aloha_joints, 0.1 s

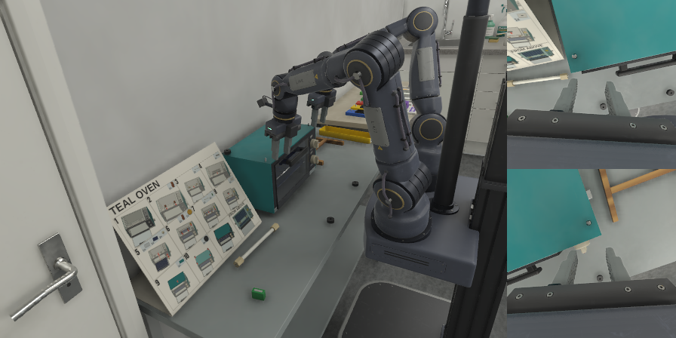R joints -16 14 5 104 -31 65 50, 433 -163 202, 17 -8 -98, -28 -96 2, 42. L joints -14 11 5 105 -22 61 11, 430 148 205, 18 -8 -98, -29 -96 3, 42. Torso joints 443. Base. Camera -62 1040 667, 50 -74 -45, -85 -52 -9
[-0.242, 0.198, 0.089, 1.826, -0.378, 1.059, 0.183, 0.38, -0.288, 0.237, 0.091, 1.811, -0.535, 1.140, 0.871, 0.38, 0.443, 0.000, 0.000, 0.000]

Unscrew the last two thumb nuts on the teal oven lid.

[-0.205, 0.281, 0.088, 1.660, -0.359, 1.083, 0.049, 0.38, -0.288, 0.320, 0.071, 1.647, -0.564, 1.177, 0.886, 0.38, 0.443, 0.000, 0.000, 0.000]
